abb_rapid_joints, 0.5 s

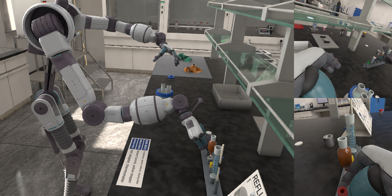R joints 35 13 6 79 -34 -76 112, 785 -550 859, 60 -18 -78, -29 -96 0, 7, tips 22 35 153, 24 72 155, 9 54 84. L joints 91 58 -92 86 144 -49 -16, 701 209 1085, -40 -65 -65, -85 53 -1, 119, tips 21 26 145, 30 -140 148, 6 -141 148. Torso joints 548. Base. Camera 364 -1474 1512, 11 92 -39, 99 -11 3
T_ROB_R: MoveAbsJ [34.9,13.2,5.9,79.1,-33.8,-75.8,112.0], vmax, fine, tool0;
T_ROB_R: g_MoveTo 7.0;
T_ROB_R: Set_thumb [21.5,35.5,153.5];
T_ROB_R: Set_index [24.4,71.8,155.0];
T_ROB_R: Set_middle [8.7,54.0,84.1];
T_ROB_L: MoveAbsJ [90.9,57.9,-92.4,85.6,144.1,-48.7,-15.8], vmax, fine, tool0;
T_ROB_L: g_MoveTo 119.0;
T_ROB_L: Set_thumb [21.4,25.7,145.0];
T_ROB_L: Set_index [29.7,-140.1,147.6];
T_ROB_L: Set_middle [5.6,-141.3,148.0];
Set_torso [547.9];
Set_base [0.0,0.0,0.0];

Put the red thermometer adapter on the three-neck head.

T_ROB_R: MoveAbsJ [32.4,13.0,4.5,89.8,-31.2,-81.0,106.3], vmax, fine, tool0;
T_ROB_R: g_MoveTo 0.0;
T_ROB_R: Set_thumb [21.6,44.8,151.3];
T_ROB_R: Set_index [25.2,63.0,152.2];
T_ROB_R: Set_middle [8.8,55.4,78.5];
T_ROB_L: MoveAbsJ [91.0,58.0,-92.4,85.7,144.0,-48.7,-15.7], vmax, fine, tool0;
T_ROB_L: Set_thumb [21.3,15.7,150.7];
T_ROB_L: Set_index [29.6,-132.8,152.3];
T_ROB_L: Set_middle [5.7,-130.4,154.3];
